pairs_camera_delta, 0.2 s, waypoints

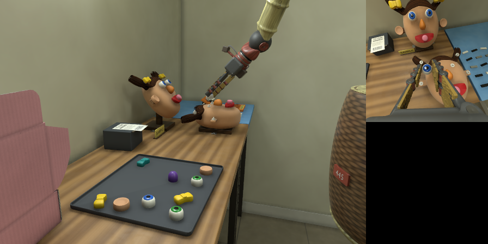R 122 -130 1146, -60 62 50, 47 -23 85, 30. Camera 360, 0 -97 -26

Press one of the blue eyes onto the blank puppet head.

position x=+13 y=-15 z=+59 rotation rx=+0.4 ry=+7.3 rz=+1.8 grip=-9
